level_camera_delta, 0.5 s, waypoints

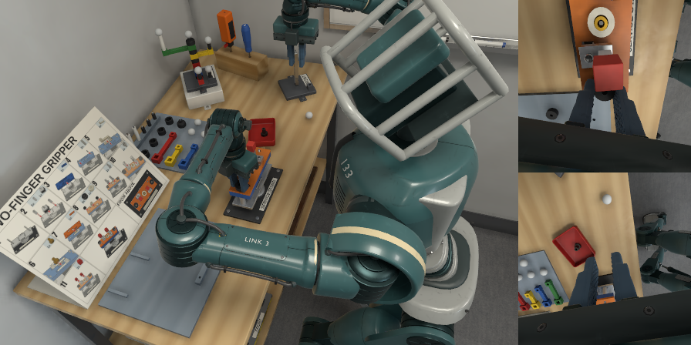R 36 674 993, -1 100 0, 94 1 -35, 18. L -135 811 677, 0 100 -1, 81 0 -59, 23. Base. Camera 931, -8 75 66, 99 10 0

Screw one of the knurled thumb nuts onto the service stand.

R500500500500498500500 L500500501500511500492 B500500500
